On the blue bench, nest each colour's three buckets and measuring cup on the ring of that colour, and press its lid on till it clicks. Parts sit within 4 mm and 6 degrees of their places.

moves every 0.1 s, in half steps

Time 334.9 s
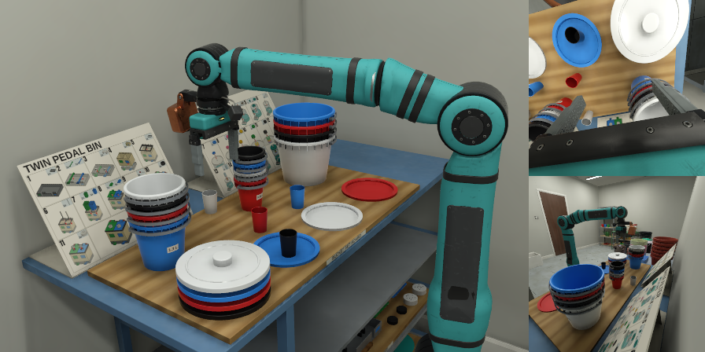C522 R466611555500600500441500419110

R502498499500500500460
R506502508500500500460
R513508520500498500460
R528528543500492500460
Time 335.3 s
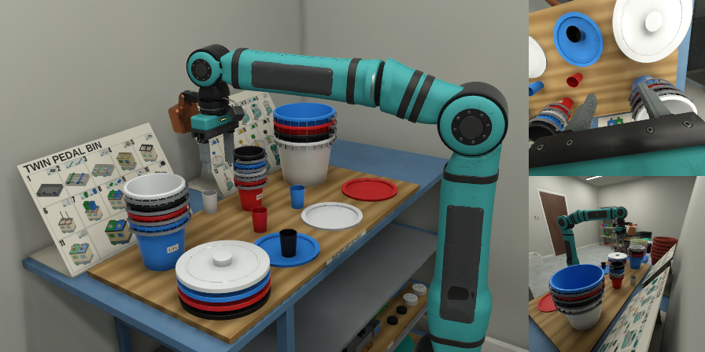C522 R467612557500600500442500419058

R542550566500484500460
R555574586500474500460
R560588597500468500500
R563596602500464500500
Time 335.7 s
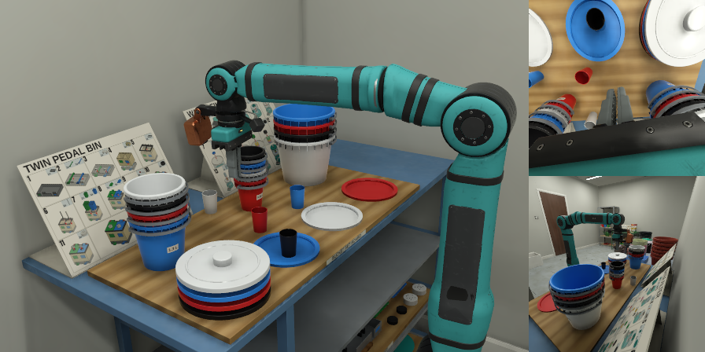C522 R476626572500600499455499411005

R563600604502462501500
R558594597502466501500
R552584583502472501500
R539566561502482501500
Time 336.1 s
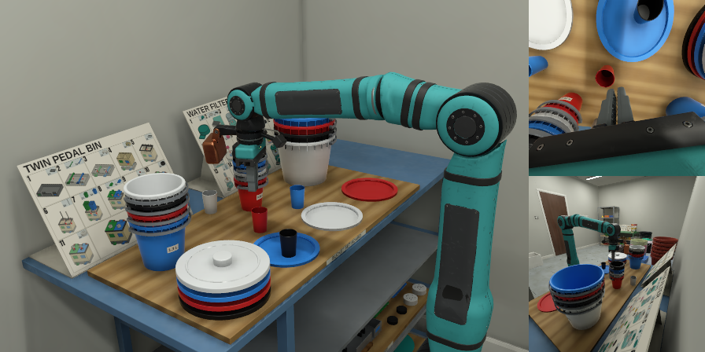C522 R485642588500600499474499404005

R526546540502490501500
R515526521
hold
hold
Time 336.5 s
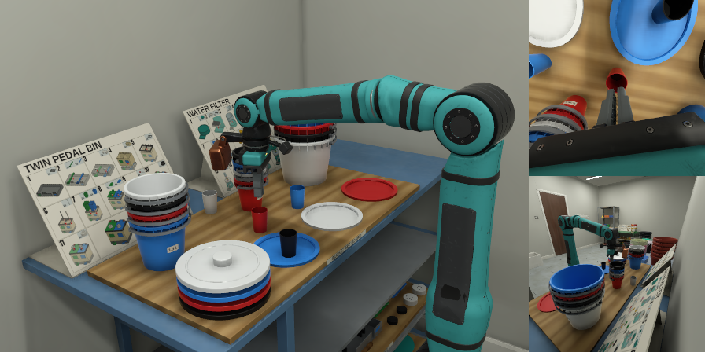C522 R488647593500600500476500403005

R501500498
hold
hold
R502504499
R502512501
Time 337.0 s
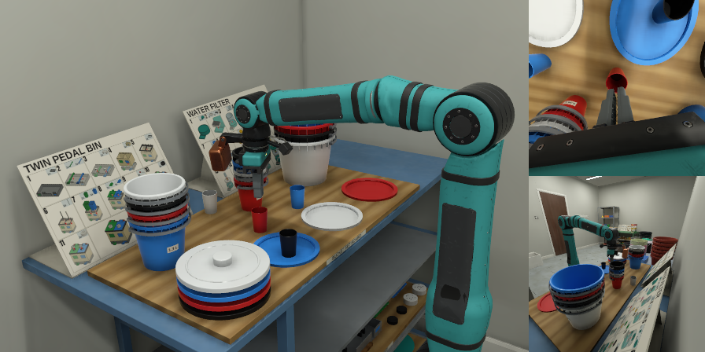C522 R488647593500600500476500403005

R500530500500502500500
R500548500
R501556498
R502552499
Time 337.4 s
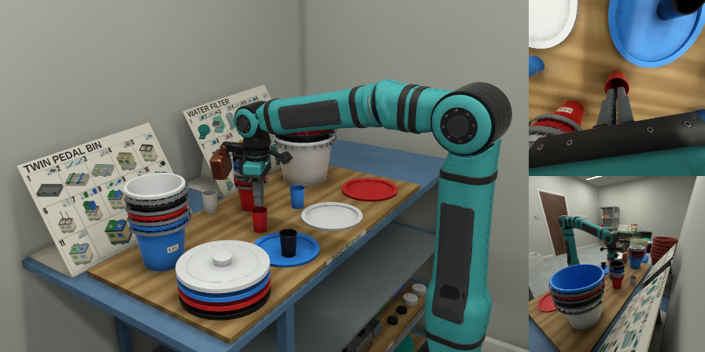C522 R488655593500600500475500403005

R501538498
R501526498
R501514498
R502506499500500500510
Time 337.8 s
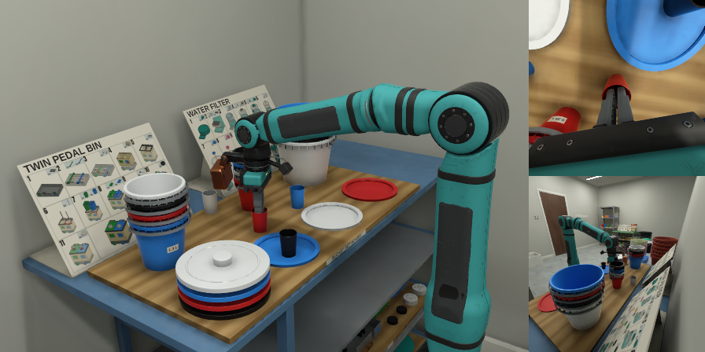C522 R487661593500600500475500403005

hold
R502498501500498500500
hold
hold
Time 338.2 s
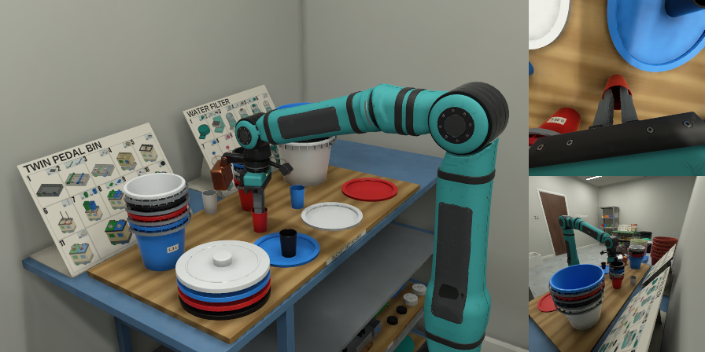C522 R488661593500600500476500403012

R501498498
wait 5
R502496499
hold
hold
hold
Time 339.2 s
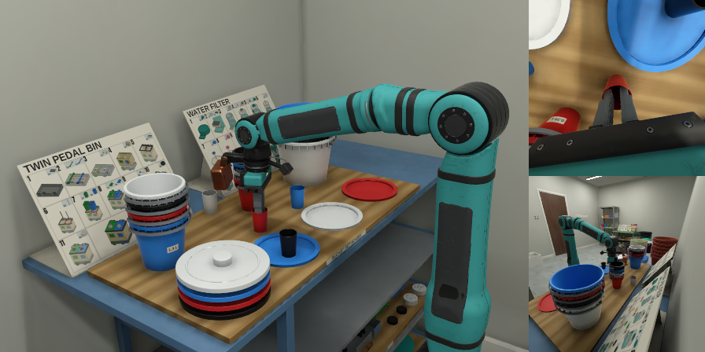C522 R488661593500600500476500403012

R501484498
R501464498
R501428498
R502398499500498500500
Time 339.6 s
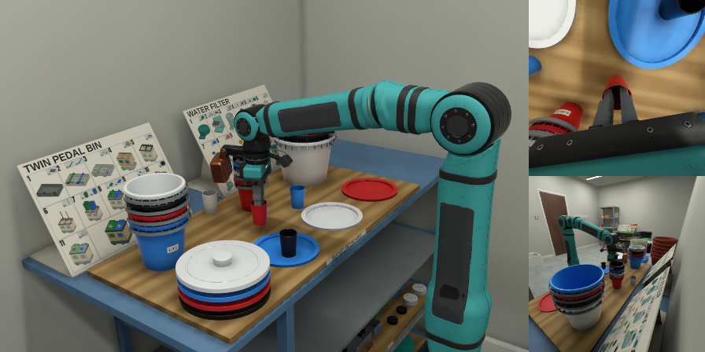C522 R487653593500600500476500403012

R502372501
R500356506500496500500
R499350518500496500500
R499352533500496500500
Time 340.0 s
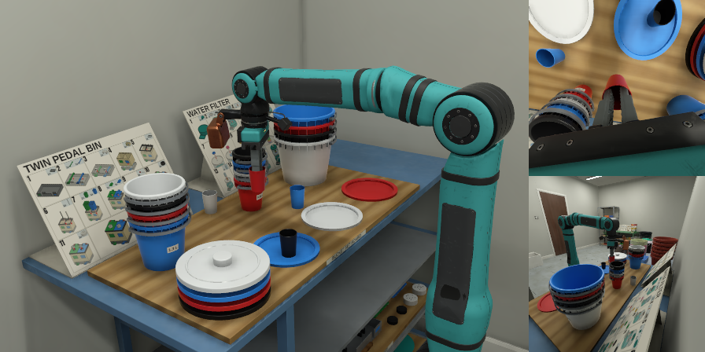C522 R487629595500600500479500402012

R498362553500496500500
R496376574500496500500
R493400600501494498500
R490424620
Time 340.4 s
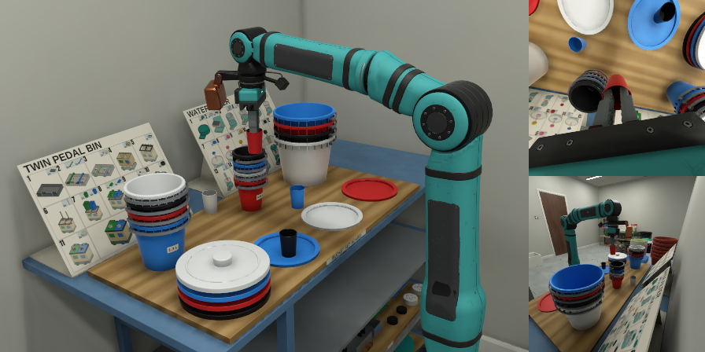C522 R486608608500600500482500402012

R490456636501496498500
R489484646500496500500
R491512647500494500500
R489534644
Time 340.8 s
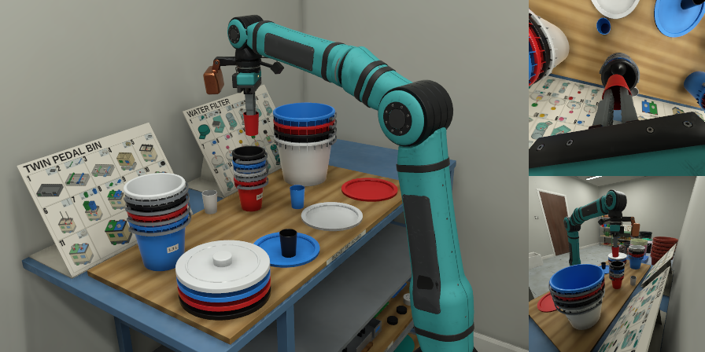C522 R484604630500600500484500401012

R491562632500496500500
R492586618502496501500
R495610594502494499500
R494624573502494499500
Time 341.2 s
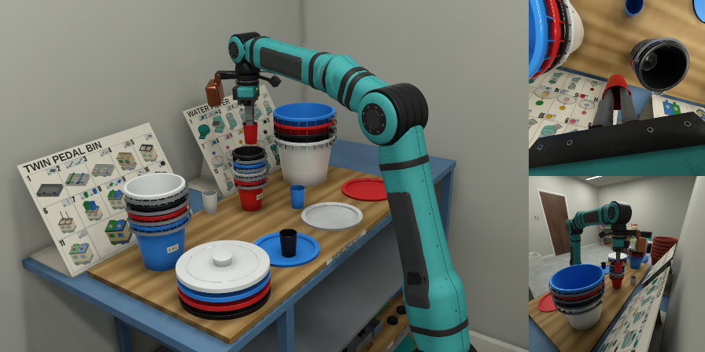C522 R482621654500600500487500401012

R496636551
R497640532502496501500
R500624516
R500604506
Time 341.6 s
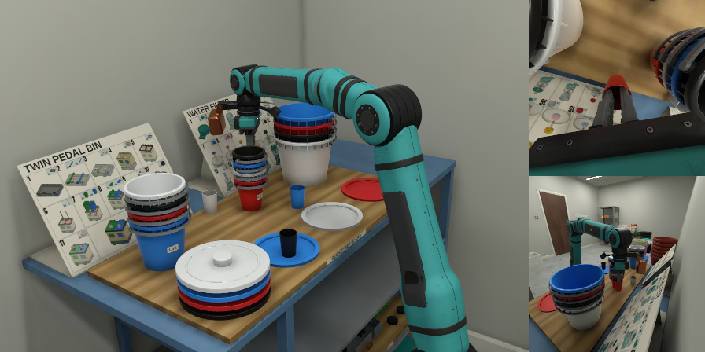C522 R481645660500600500489500401012

R500572500
R501548498
hold
hold
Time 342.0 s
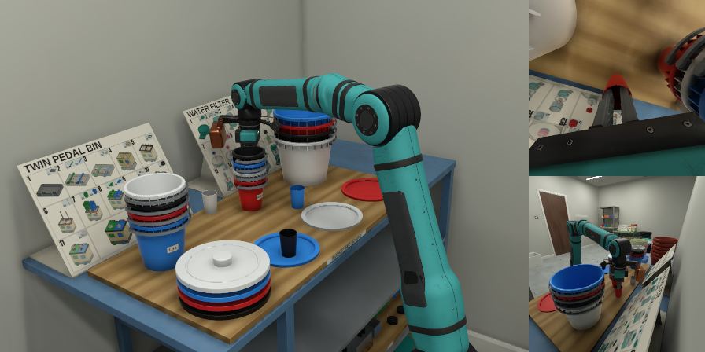C522 R481653660500600500489500401012

R501498498
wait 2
R499508498498500499500
R499520496
R499532498
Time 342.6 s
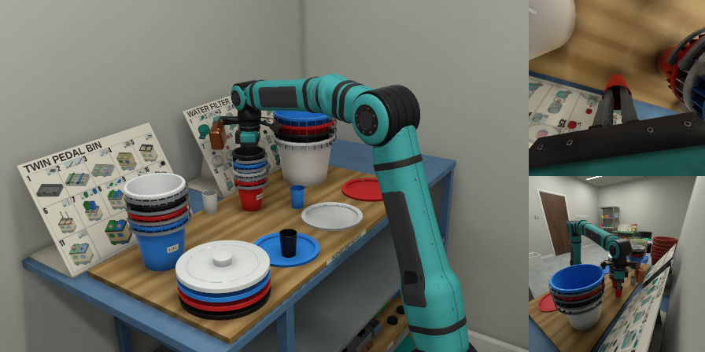C522 R481655660500600499489499401012

R501534496
R501528496
R501518496
hold
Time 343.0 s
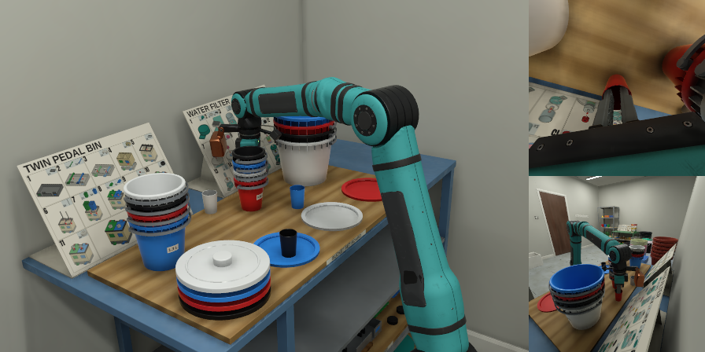C522 R481661660500600499489499401012

hold
R501498498
R501498498500500500495
hold
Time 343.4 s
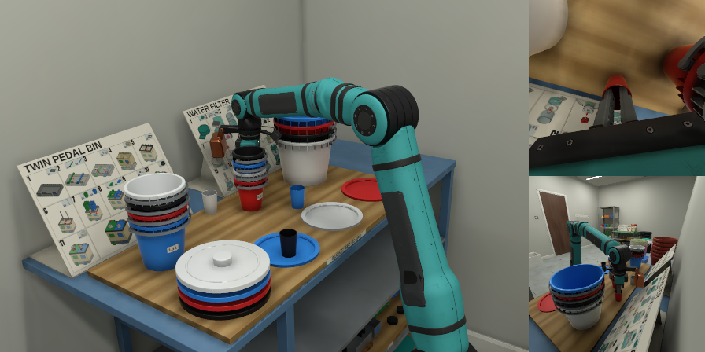C522 R481661660500600499489499401011

hold
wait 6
R499496496
hold
hold
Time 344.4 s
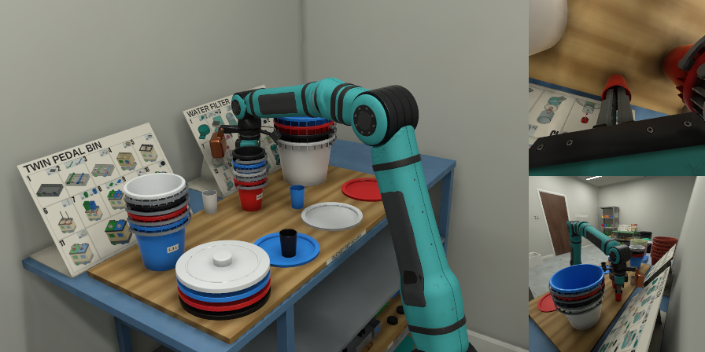C522 R481661660500600499489499401005

hold
R501482498
R501462498
R501428496
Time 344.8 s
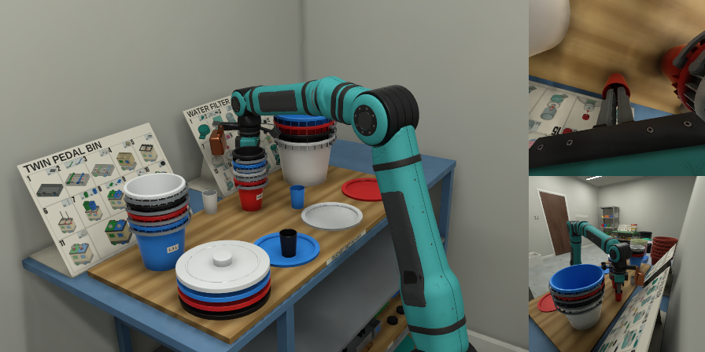C522 R481658660500600499489499401005

R503398490
R506374479
R508364465
R512368443
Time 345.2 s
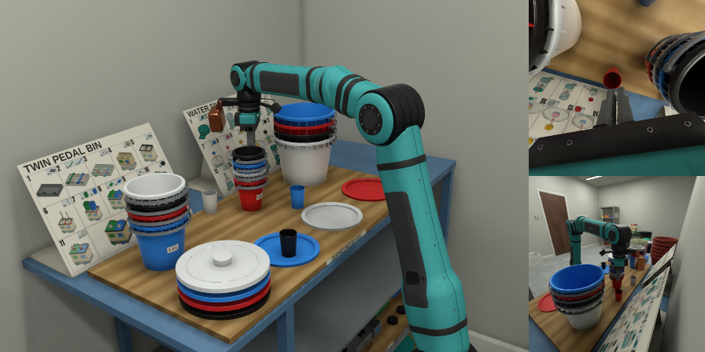C522 R482636656500600499489499401005

R517380422
R524404399
R528426381
R531452365
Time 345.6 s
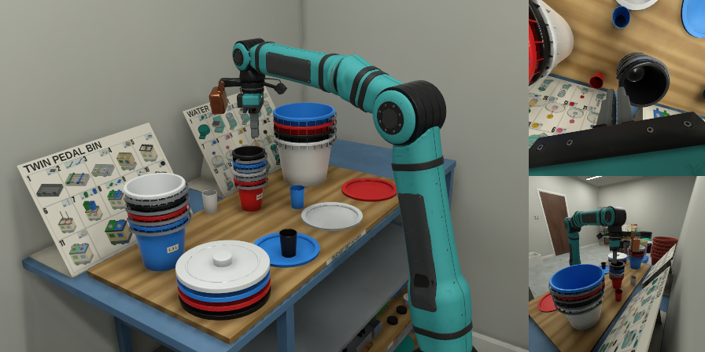C522 R486620638500600500489500401005

R533472358
R534492354
R534504354
R534516354
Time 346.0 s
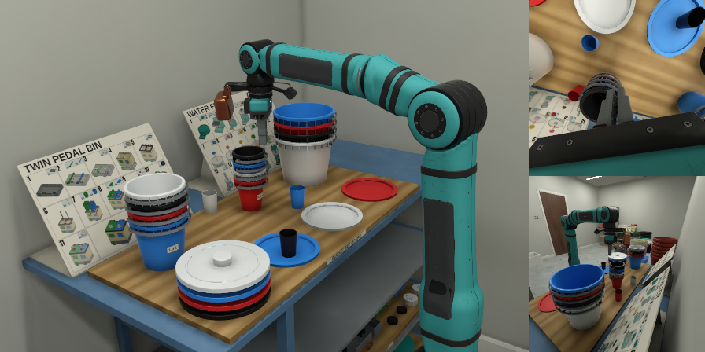C522 R492619613500600500489500401005

R534524354
R533530356
R533534358
R534540360499500502500
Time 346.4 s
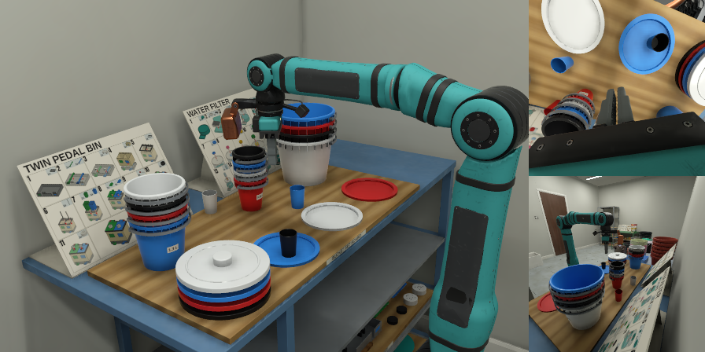C522 R498625588501600500489500401005

R534548362
R532560368
R530570377
R522576404
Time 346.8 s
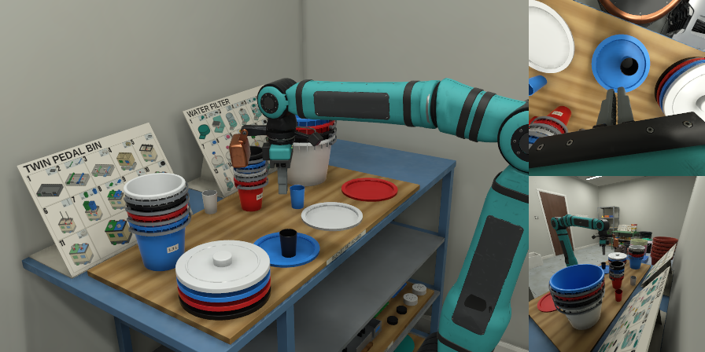C522 R504636565500600500489500401005

R517574432
R510558463
R505540483
R502520494500500500500
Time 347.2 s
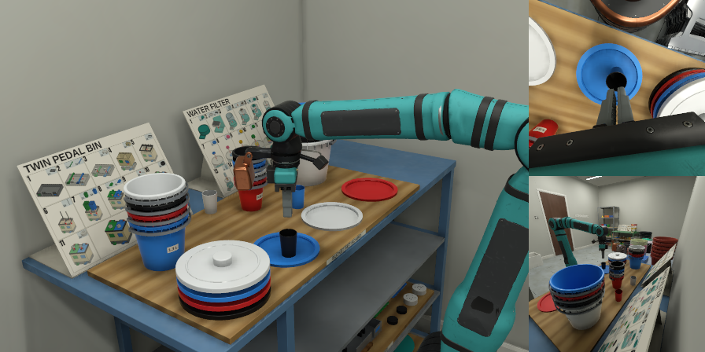C522 R506646558500600500489500401005

hold
R502500499
R502498499
hold
hold
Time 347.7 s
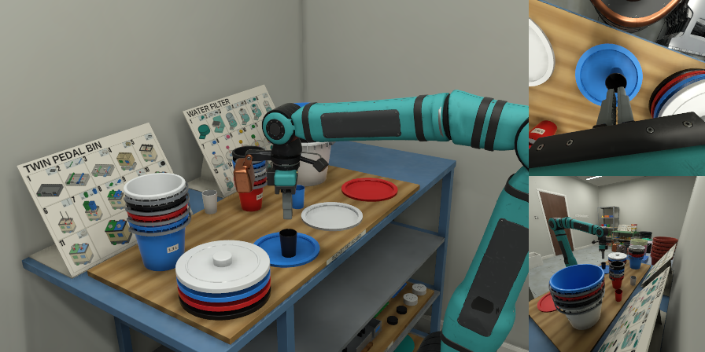C522 R506647558500600500489500401005

hold
R502498501
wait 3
R502508501
R502522501500502500500
R502542501
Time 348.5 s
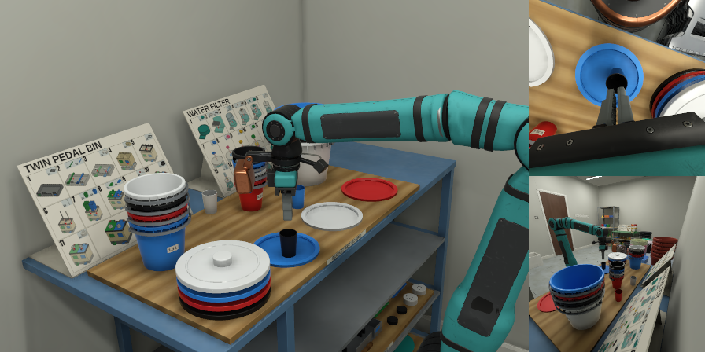C522 R506648559500600500489500401005

R500554500
R500556500
R501548498
R502534499
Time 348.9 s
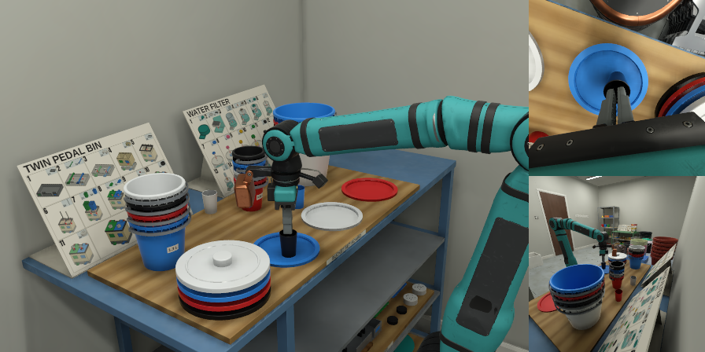C522 R506658559500600500489500401005

R502520499
hold
R502502499500500500510
hold
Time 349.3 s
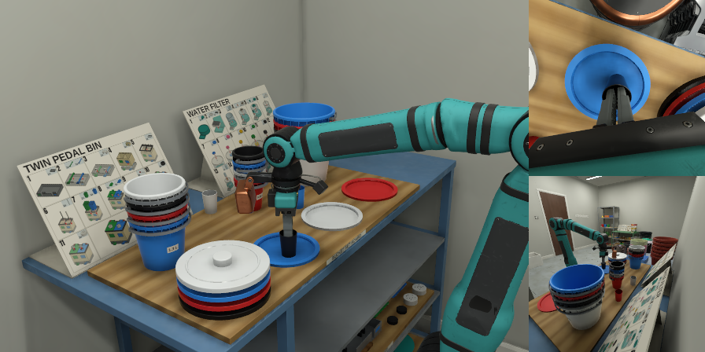C522 R506661559500600500489500401010

R501498498500498500500
hold
hold
R502498501
hold
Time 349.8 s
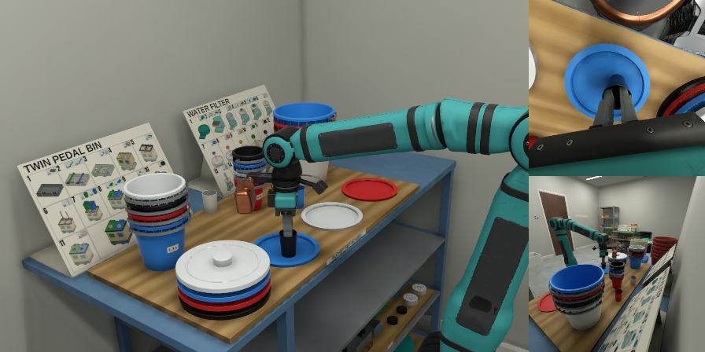C522 R506661559500600500489500401012

hold
hold
hold
R501484498
R500466500
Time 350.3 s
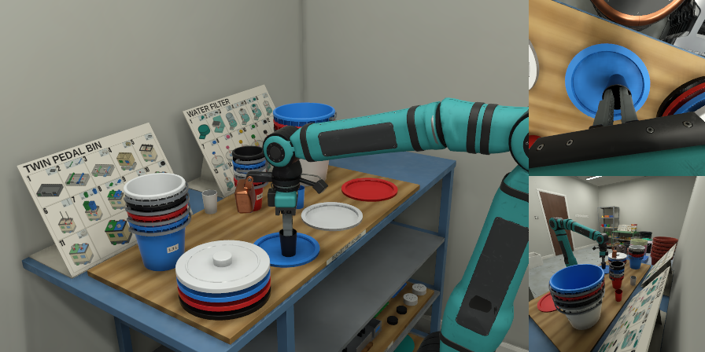C522 R506660559500600500489500401012

R498432508
R495406517
R487384538
R482380557
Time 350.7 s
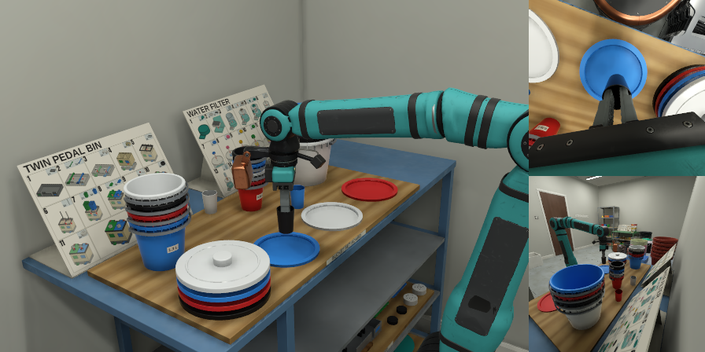C522 R504643563500600500489500401012

R474384580
R468394595500500500500
R464408608
R462420616
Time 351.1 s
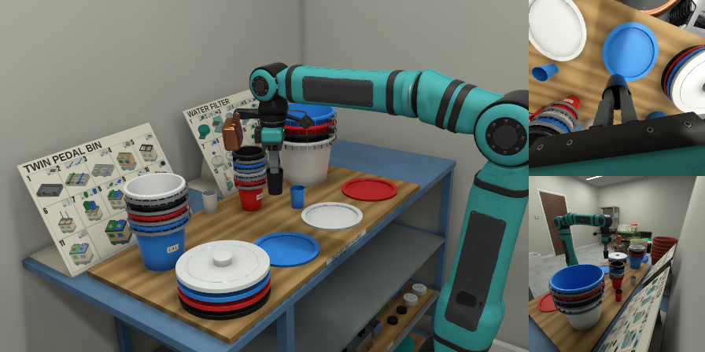C522 R499627577500600500489500401012

R460430624
R457438627
R456444629
R456450631
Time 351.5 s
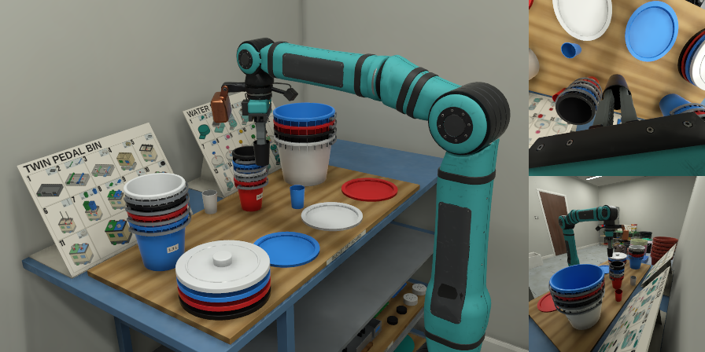C522 R490614602500600499489499401012

R457458633
R456470629
R463488612
R472506588
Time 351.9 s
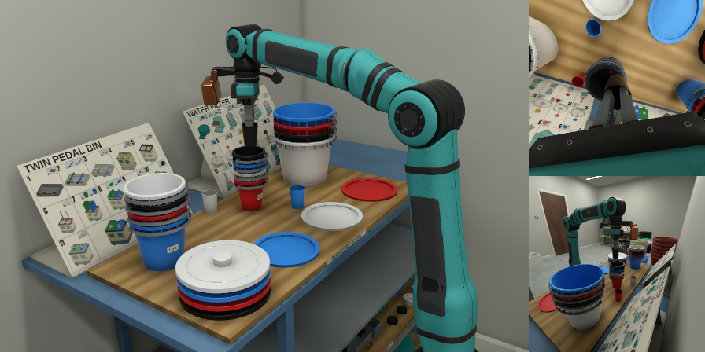C522 R483609622500600499489499401012

R483518553
R491522526
R497516510
hold
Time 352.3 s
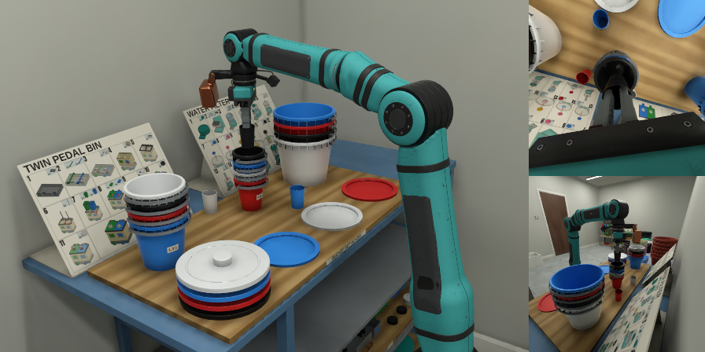C522 R480613629500600500489500401012

hold
R501498498
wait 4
R501496496
hold
hold
R501498498
R501500498
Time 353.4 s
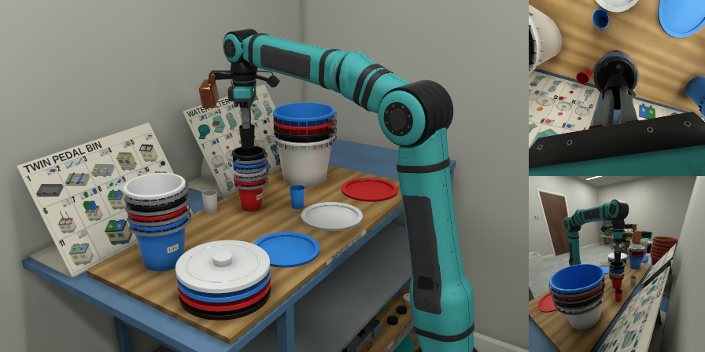C522 R480613629500600500489500401012

R501512498
R502528501499502502500
R502558501
R502584501
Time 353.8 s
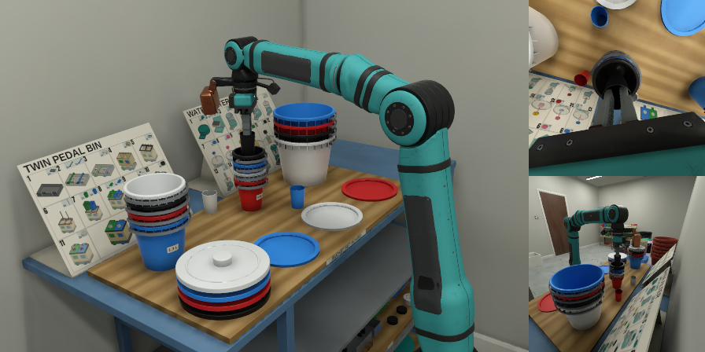C522 R480620629499600499489499401012

R501598498
R501596498
R501578496
R501558496
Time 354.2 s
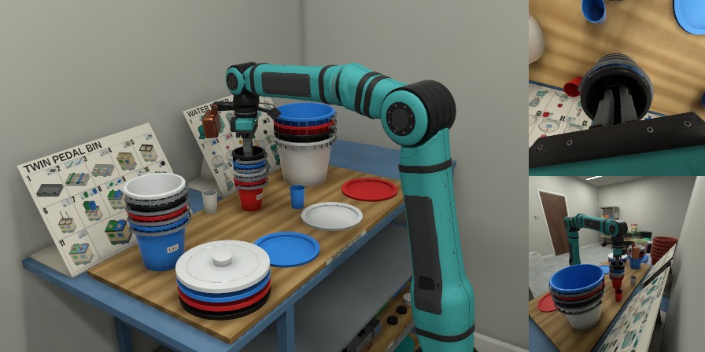C522 R480637629499600499489499401012

R501536496
R501520498
hold
hold
